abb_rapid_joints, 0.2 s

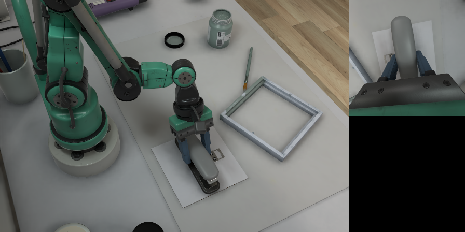R joints 20 10 160 -22 82 -109, 192 -139 49, 1 -39 -92, -100 -1 0, 36. Camera -32 -467 682, 28 54 -79, 90 -44 2
MoveAbsJ [19.8,9.8,159.9,-21.7,82.0,-108.8], vmax, fine, tool0;
g_MoveTo 35.5;

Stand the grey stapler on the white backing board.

MoveAbsJ [19.7,10.8,160.8,-21.7,82.1,-108.8], vmax, fine, tool0;
g_MoveTo 0.0;
